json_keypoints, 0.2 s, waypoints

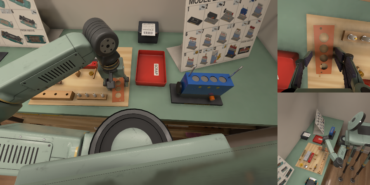R 507 47 28, 8 -1 -100, 6 100 0, 68. Base. Head -8 61. Camera 221 -9 449, 48 -7 -88, -15 -99 0
{"arm": {"points": [497.5, 47.3, 147.4, 504.0, 2.4, 27.9, 509.4, 90.6, 27.7]}, "base": [0.0, 0.0, 0.000], "head": [-0.146, 1.068]}

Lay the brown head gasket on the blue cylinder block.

{"arm": {"points": [497.5, 47.4, 147.7, 505.2, 22.5, 28.1, 508.1, 70.7, 28.0]}, "base": [0.0, 0.1, 0.000]}
